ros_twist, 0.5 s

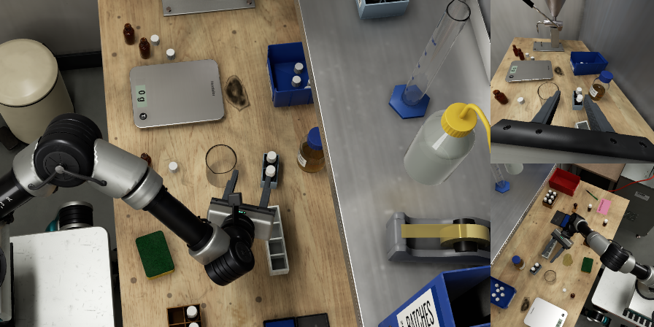R 624 108 160, 29 77 -57, 94 -33 3, 59. Camera 472 -434 1623, 9 37 -93, 99 -14 4

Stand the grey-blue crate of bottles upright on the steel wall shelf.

twist: {linear: {x: 0.070, y: 0.027, z: -0.092}, angular: {x: 0.04, y: 0.04, z: 0.19}}
gripper: {position: 0.059}
